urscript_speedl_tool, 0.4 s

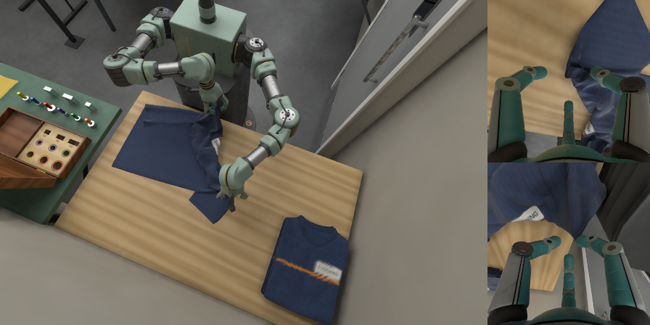R -85 858 552, 16 99 -6, 59 -4 81, 30, tips 0 -23 147, 20 11 147, -20 12 146. L -9 945 195, -1 100 0, -86 -1 -50, 76, tips 0 46 147, 40 -23 147, -40 -23 147. Base. Camera 1822, 4 94 33, 100 -4 0

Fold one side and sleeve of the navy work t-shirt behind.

speedl(in_tool([0.000, 0.000, 0.000, 0.00, 0.00, 0.00]), a=5) # right
rq_move(201) # right
set_thumb([0.000, 0.000, 0.000]) # right
set_index([0.000, 0.000, 0.000]) # right
set_middle([0.000, 0.000, 0.000]) # right
speedl(in_tool([-0.029, -0.055, -0.083, -0.14, -0.15, -0.55]), a=5) # left
rq_move(119) # left
set_thumb([0.000, 0.000, 0.000]) # left
set_index([0.000, 0.000, 0.000]) # left
set_middle([0.000, 0.000, 0.000]) # left
set_base([0.000, 0.000, 0.000])
